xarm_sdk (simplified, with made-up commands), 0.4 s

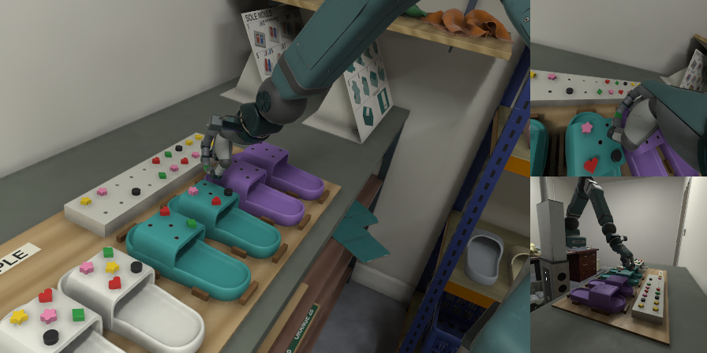R 24 -621 94, 20 -11 -97, -38 -93 3, 2, tips 18 34 106, 19 57 108, 7 44 64. Base. Camera 496 -75 518, -66 -57 -50, -71 68 16
arm.set_servo_cartesian([23.8, -620.9, 94.0, 178.5, -13.2, -21.7])
arm.set_gripper_position(19)
arm.move_thumb(17.8, 33.6, 105.8)
arm.move_index(18.9, 57.3, 108.1)
arm.move_middle(6.8, 44.1, 64.3)
base.move(0.0, 0.0, 0.0)

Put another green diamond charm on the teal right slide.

arm.set_servo_cartesian([20.0, -609.9, 91.8, 178.8, -13.0, -22.0])
arm.set_gripper_position(3)
arm.move_thumb(17.7, 34.7, 104.9)
arm.move_index(19.5, 53.3, 106.2)
arm.move_middle(6.8, 44.1, 64.2)
